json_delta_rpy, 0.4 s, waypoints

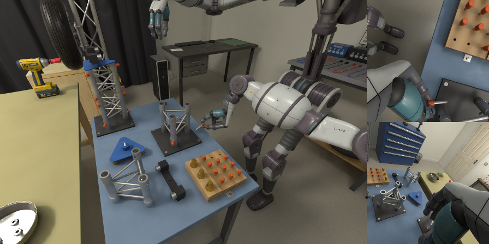R 562 -381 1136, 0 0 -100, 71 71 0, 44, tips 21 26 153, 34 90 154, 9 90 154. L 459 -58 777, 75 -47 -47, 38 -28 88, 1, tips 21 -42 153, 25 -71 155, 9 -56 79. Base. Camera 797 528 1283, -29 -75 -60, -93 36 -1

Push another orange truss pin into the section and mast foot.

{"right": {"position": {"x": 0.0, "y": 0.1, "z": 0.2}, "rotation": {"roll": 0.1, "pitch": 0.0, "yaw": 0.0}, "grip": 0.38, "thumb": {"thumb_x": -0.1, "thumb_y": -0.8, "thumb_z": 0.0}, "index": {"index_x": 0.0, "index_y": 0.4, "index_z": 0.0}, "middle": {"middle_x": 0.0, "middle_y": -0.1, "middle_z": 0.0}}, "left": {"position": {"x": -17.0, "y": -43.3, "z": -24.0}, "rotation": {"roll": 9.7, "pitch": -10.0, "yaw": -8.9}, "grip": 0.00, "thumb": {"thumb_x": 1.1, "thumb_y": -8.5, "thumb_z": -2.8}, "index": {"index_x": 0.2, "index_y": 8.1, "index_z": -2.1}, "middle": {"middle_x": 0.0, "middle_y": -0.1, "middle_z": 0.0}}}
